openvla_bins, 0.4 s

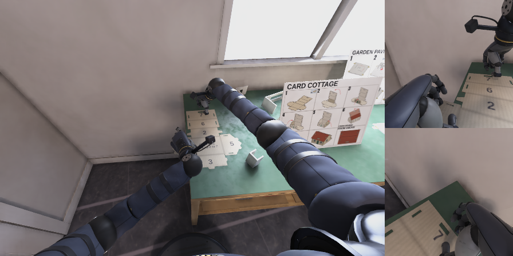R 54 -95 845, 4 72 69, -40 -63 67, 28, tips 16 17 107, 16 76 108, 6 43 74, -10 40 66, -22 39 60. L -20 49 701, 22 7 97, 67 71 -21, 28, tips 17 -17 106, 16 -76 108, 6 -43 74, -10 -40 66, -22 -39 59. Base. Head -10 49. Camera 589, 0 -66 -75

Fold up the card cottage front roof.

128 131 134 128 126 126 73 128 128 128 128 128 128 128 128 128 128 128 128 128 128 128 129 132 134 128 126 126 74 128 128 128 128 128 128 128 128 128 128 128 128 128 128 128 128 128 128 128 128
